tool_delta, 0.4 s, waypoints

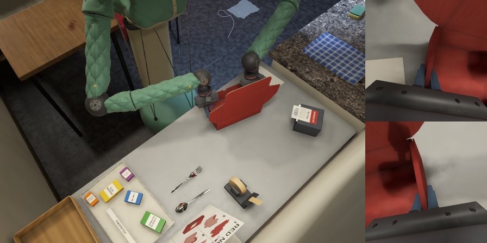R 81 1126 698, 19 88 -44, -92 0 -40, 9. L 308 1114 791, 16 92 -37, -92 0 -40, 9. Base. Camera 1151, -5 86 51, 100 5 0

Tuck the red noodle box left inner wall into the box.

R500500500500500500510 L498500503499506501499 B500500500
